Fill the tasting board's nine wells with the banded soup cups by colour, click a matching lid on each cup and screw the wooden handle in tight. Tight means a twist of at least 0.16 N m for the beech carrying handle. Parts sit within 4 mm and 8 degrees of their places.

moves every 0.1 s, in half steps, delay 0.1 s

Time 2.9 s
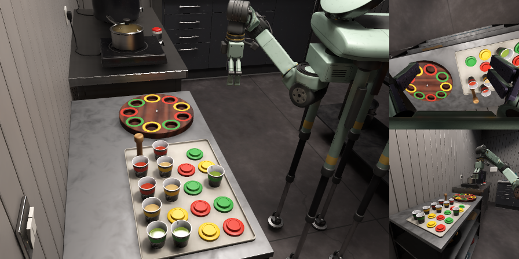C535 R538640544500600500504500400120e569615620

hold
B503503500
B512509500
B524517500
B535525500
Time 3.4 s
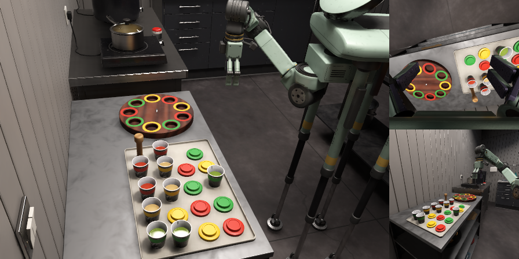C535 R536639541500600500504500400120e567615619

B543531500
B547534500
B548535500
B544532500
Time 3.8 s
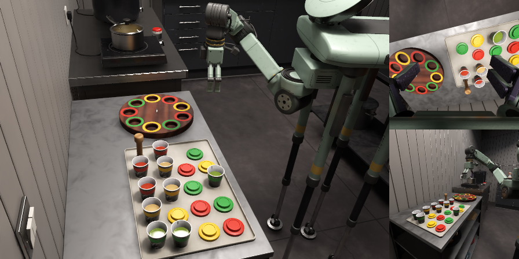C535 R517640527500600500504500400120e550615606

B536526501
B527519501
B516511500
hold
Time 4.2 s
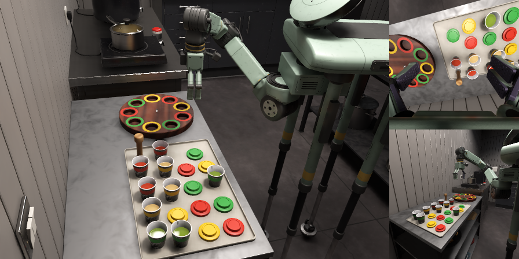C535 R502640515500600500504500400120e534615592

hold
hold
hold
hold
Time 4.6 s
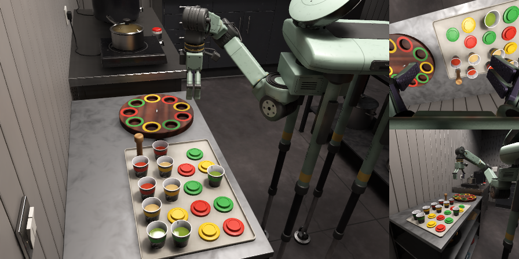C535 R502640515500600500504500400120e533615592

hold
R509504489500500500460
R516510474500500500460
R531518451500504500460
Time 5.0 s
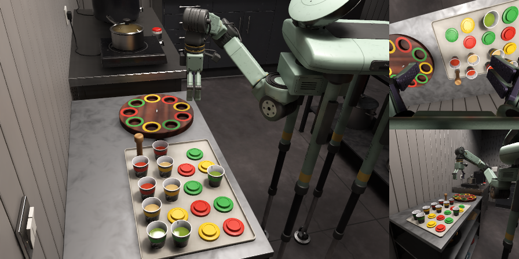C535 R503641513500600500504500400119e533615591

R545526431500506500460e469500464
R553530420500510500460e448514450
R552534418500514500500e447516443
R551548422499516499500e445524442
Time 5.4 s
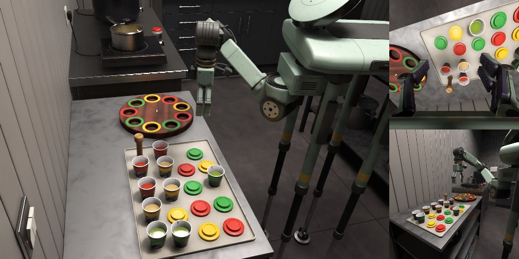C535 R513646498500600500498500400088e526615584

R546562432499516499500e452526449
R537578443499514499500e453538456
R530590453497514500500e462536462
R522600462497516500500e461548471
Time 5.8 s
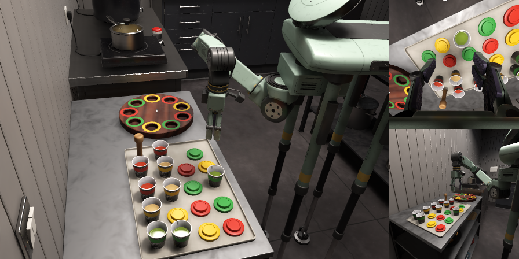C535 R522661484500600501487501401070e515620572

R518604472500516500500e458560473
R512600483500514500500
R507594490497514500500
R503566497497512500500
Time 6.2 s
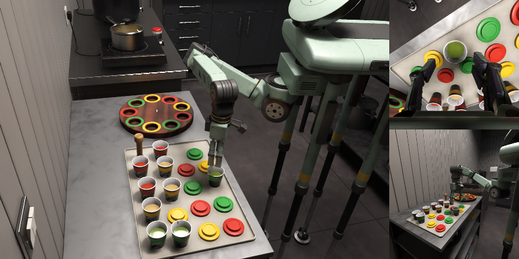C535 R526684478500600501475501403070e507631566

R500540500500508500500
R500518500500504500500
hold
R500500500
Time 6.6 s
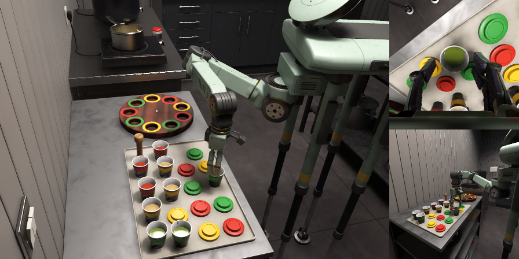C535 R526691478500600500470500405070e506634566

hold
R500502500
R499512499
R499524499
R500530500
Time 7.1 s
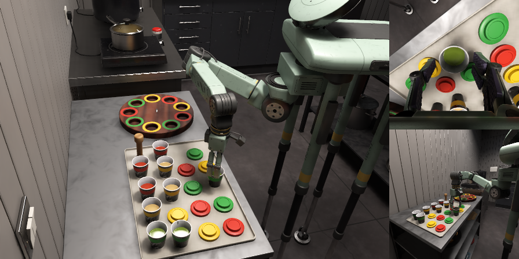C535 R526693478500600500470500405070e506634566

R500528500
R500518500
hold
hold
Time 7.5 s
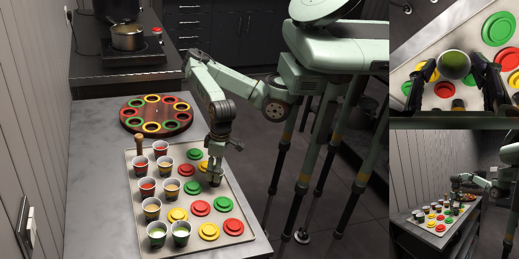C535 R526698478500600500470500405070e505637565

R500498500500500500476
hold
R500500500
hold
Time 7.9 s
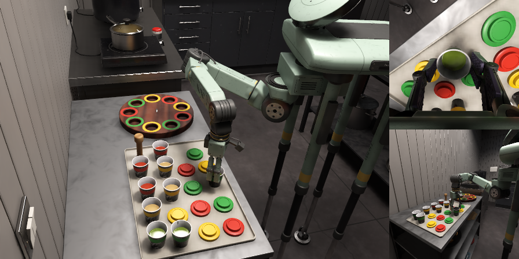C535 R526698478500600500470500405060e505637566

hold
hold
R499498501
R499488501
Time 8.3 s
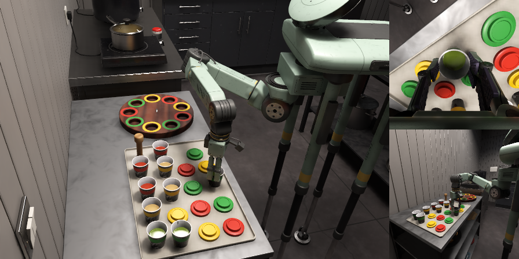C535 R526698478500600500470500405052e505637565

R496474507500502500500
R481458526500504500500
R466452548500506500500
R451460568500508500500
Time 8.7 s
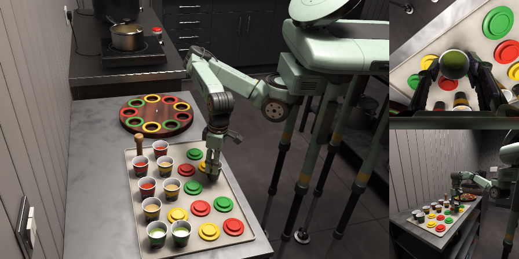C535 R523691482500600500468500405050e507635569

R444476580500510500500
R438486589500512500500
R438494589501512501500
R435498589503512500500
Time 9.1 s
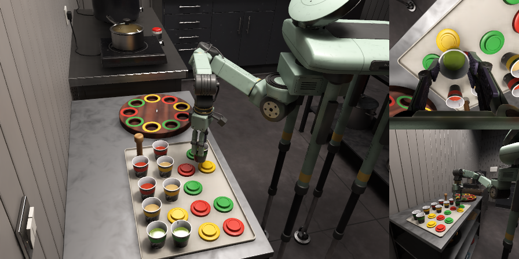C535 R510686500500600499461499408050e515638587

R436500587503512500500
R438500589501512501500e555500558
R438500589501512501500e559478549
R438500589500512500500e551488540
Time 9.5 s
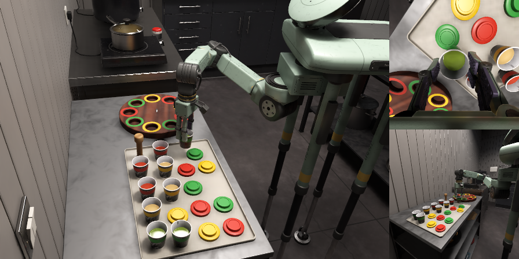C535 R497686519500600500452500412050e526641602

R436500587500512500500e539508535
R436500587501514501500
R439500587501514501500
R436500590501512501500
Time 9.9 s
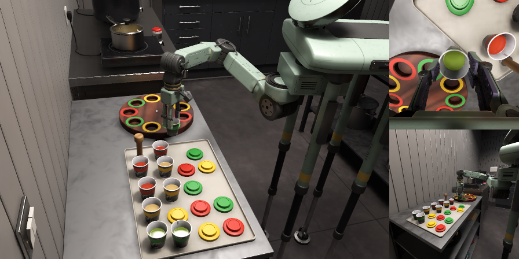C535 R483686539500600499444500417050e535642609

R436502587501512501500e525478509
R436500587501512501500e520472503
R436498590501512501500
R436500590501512501500
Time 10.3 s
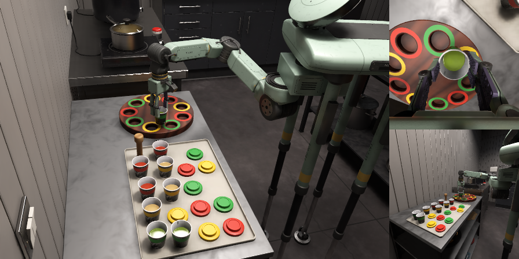C535 R469686559500600499437500423050e540640612

R438500586501512501500
R438500586501512501500
R436500587501512501500
R435502586501512501500
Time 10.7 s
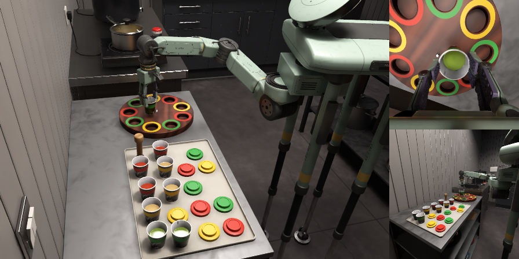C535 R456686579501600499430500429050e539641612

R435502586501512501500
R437504582501512501500
R447508569503512503500
R463512548503510503500
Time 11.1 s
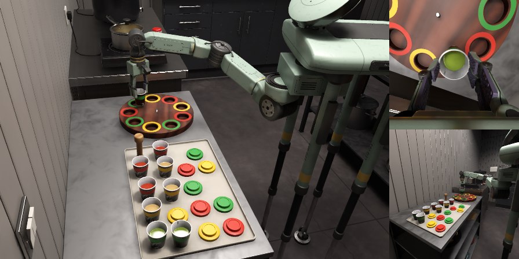C535 R442687597501600499423500436050e531643607

R478514526501506501500
R488508508
hold
hold
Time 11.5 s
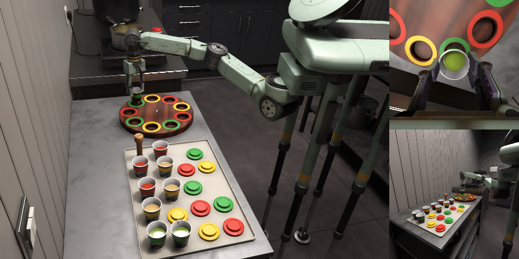C535 R438689603500600499421500439050e527644604

hold
R499512499
R499524499
R500530500
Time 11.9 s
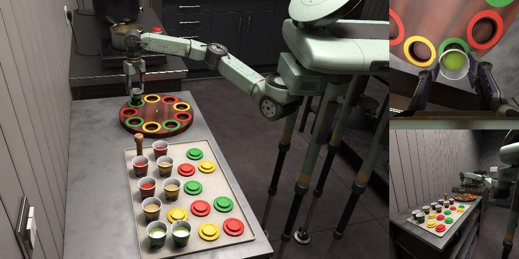C535 R438691603500600500421500439050e527645604

R500528500
R500518500
hold
hold
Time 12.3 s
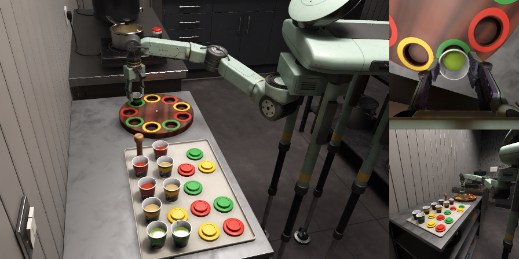C535 R438696603500600500421500439050e528648605

R500502500500502500520
hold
R500500500
hold
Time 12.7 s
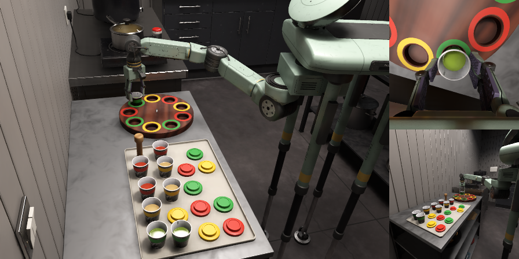C535 R438696603500600500420500440061e528648605

hold
hold
R500494500
R500480500
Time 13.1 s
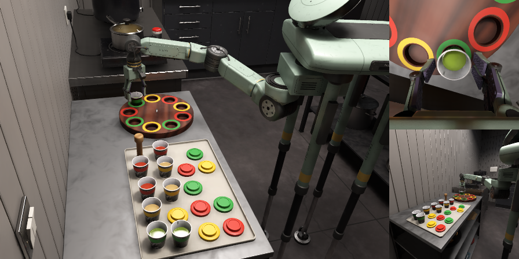C535 R438696603500600500420500440070e528648605

R503472492500498500500
R508472479
R518478458501496499500
R529482432500494500500
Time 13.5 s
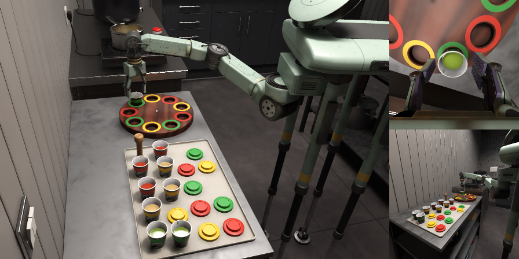C535 R439690599500600500421500439070e528645604

R537486411500494500500
R540490402500494500500
R540492399499492499500
R540490399499492499500
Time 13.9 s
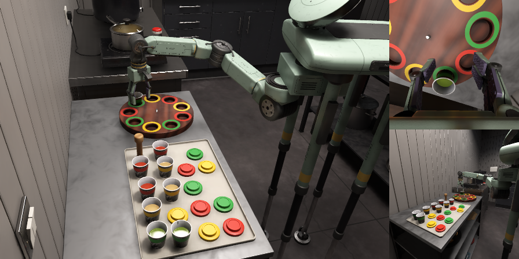C535 R447687580499600501424500435070e532642607

R540490399499494499500
R541490395499494499500
R540492399499492499500
R540492399499492499500
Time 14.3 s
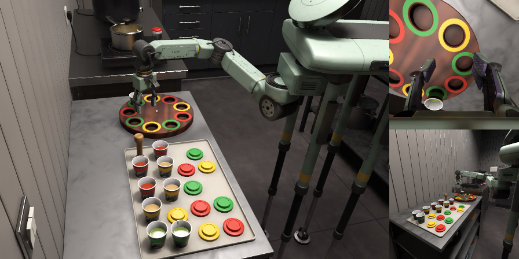C535 R456685558500600501428500431070e532640606

R540490399499494499500
R541490398499494499500
R540492402499494499500
R541490398497492500500
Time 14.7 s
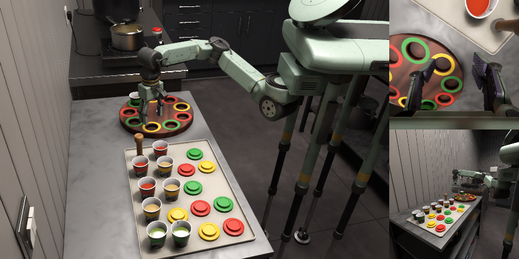C535 R465683536500600501431500427070e527637601

R537494405499492501500
R535500409500494500500
R528516427499494499500
R515534458499492499500
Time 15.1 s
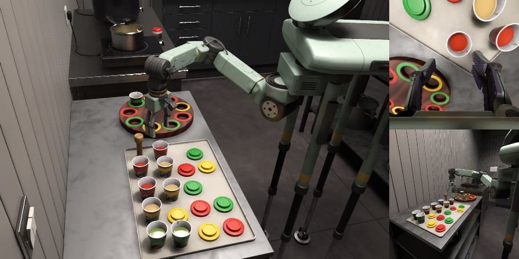C535 R473683515500600501436500424070e521634592

R508540482499494499500
R503536494499496499500
R501526499
hold
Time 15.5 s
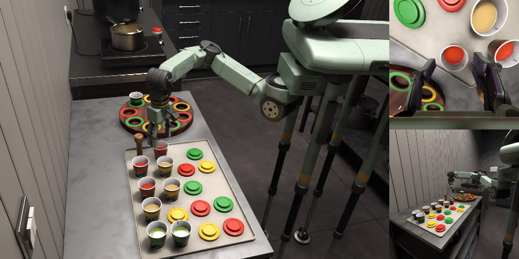C535 R475691511500600500439500421070e518637590

R499502501
hold
hold
R500514500
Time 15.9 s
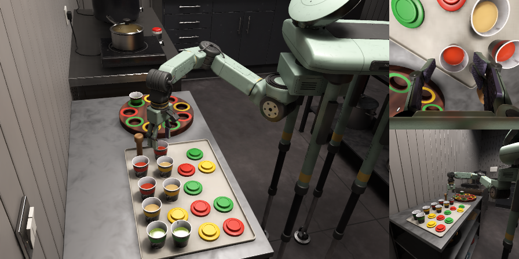C535 R475691511500600500439500421070e517638590

R500526500
R500532500
R500530500
R500518500
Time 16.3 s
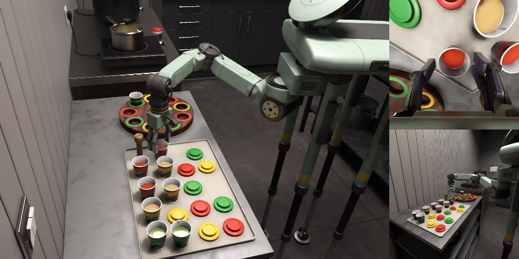C535 R474697511500600500439500421070e517640591

hold
hold
R500500500501498501476
hold
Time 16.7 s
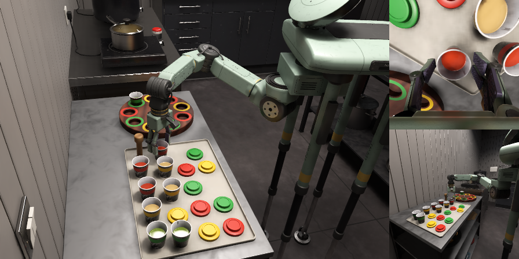C535 R475698511500600500439500421070e517641591

R500500500500500500500
hold
hold
hold
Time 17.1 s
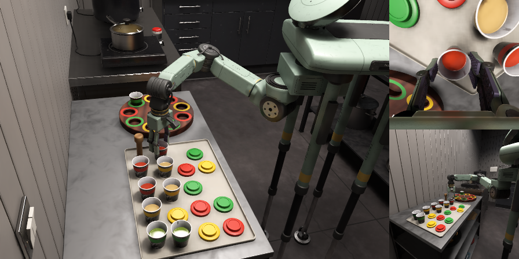C535 R475698511500600500439500421055e517641591

R500494503
R501482504
R501470518
R501462545500502500500
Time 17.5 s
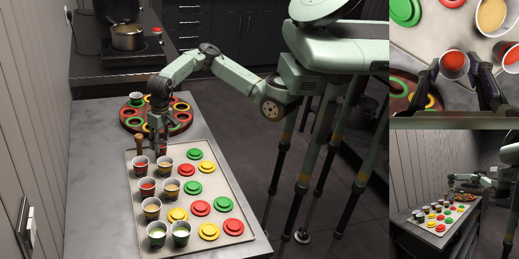C535 R475696512500600500439500421051e517640591

R501464574500504500500
R501472592500504500500
R501482600500504500500
R502490605500504500500
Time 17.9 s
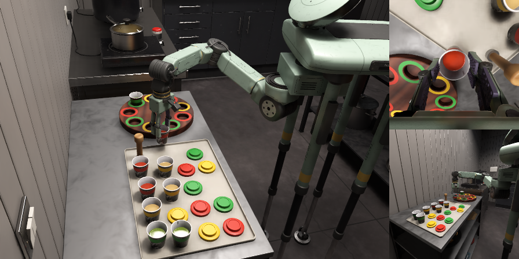C535 R475689529500600500437499422051e526639600

R502496608501506499500
R502498608501506499500
R501496606501506499500e560504540
R502496608e561500536
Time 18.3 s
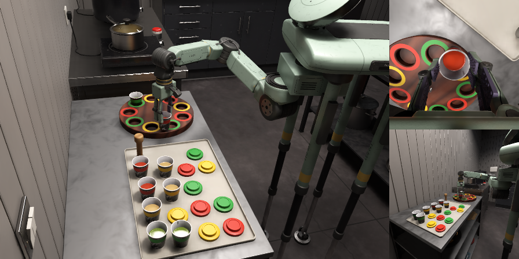C535 R475688552500600500434500425051e539641612

R502496608501504501500e557506531
R501498606501506501500
R501498609500506500500
R502498608501506499500
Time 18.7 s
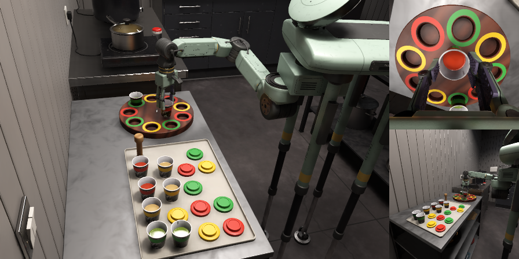C535 R476687576500600500431499427051e552642619

R502498605
R502498605501504501500e539486510
R502502602500506500500e538474505
R501504595500506500500
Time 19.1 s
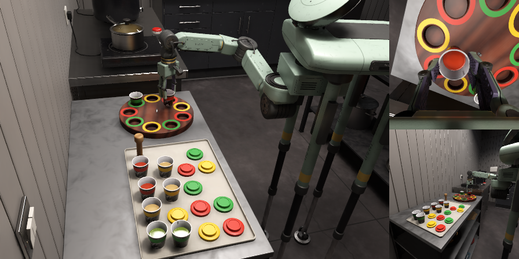C535 R477687599500600500429500430051e561643623

R501508574503504500500
R500512544503504500500
R499508520
R500504508
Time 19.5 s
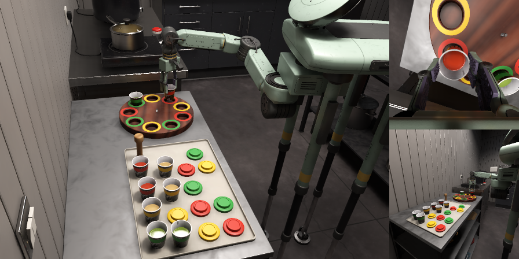C535 R477689613500600500426500432051e565642623

hold
hold
hold
R500512497
